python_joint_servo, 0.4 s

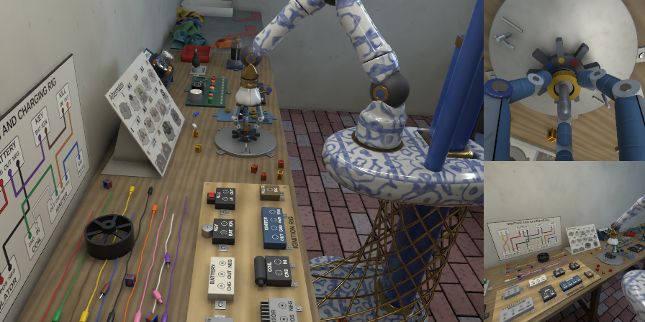R joints 46 37 29 109 -26 41 -98, 468 -173 69, 0 1 -100, -10 100 1, 33, tips 0 -25 146, 21 12 146, -21 12 146. Torso joints 583. Base. Camera 533 1188 743, -4 -86 -52, -100 1 5
arm.servo_j([0.806, 0.646, 0.509, 1.896, -0.447, 0.718, -1.709])
arm.gripper.move(0.033)
arm.move_thumb(0.000, -0.025, 0.146)
arm.move_index(0.021, 0.012, 0.146)
arm.move_middle(-0.021, 0.012, 0.146)
torso.move(0.583)
base.move(0.000, 0.000, 0.000)

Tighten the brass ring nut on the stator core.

arm.servo_j([0.639, 0.601, 0.292, 1.900, -0.249, 0.679, -1.001])
arm.gripper.move(0.018)
arm.move_thumb(0.000, -0.010, 0.140)
arm.move_index(0.005, 0.003, 0.138)
arm.move_middle(-0.006, 0.003, 0.139)
